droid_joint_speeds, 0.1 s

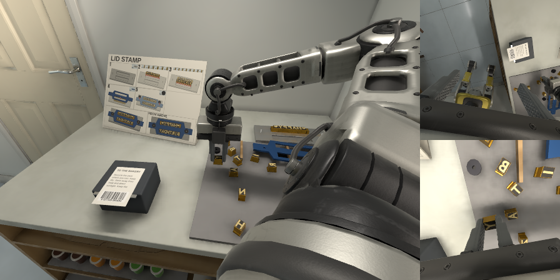R joints 16 106 -27 120 -82 74 -98, 311 -423 928, 0 0 -100, -85 -52 0, 21. L joints 150 -12 -130 45 -16 106 -135, 402 -42 1276, 0 0 -100, 0 -100 0, 110. Torso joints 389. Base. Head -55 35. Camera 91 -72 1279, 47 -67 -58, -82 -58 0

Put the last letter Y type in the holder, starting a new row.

[0.26, 0.43, -0.51, -0.27, 0.38, -0.25, 0.27, 0.89, 0.00, 0.00, 0.00, -0.01, 0.00, 0.00, 0.00, 0.00, 0.000, 0.000, 0.000, 0.00, 0.00, 0.00]
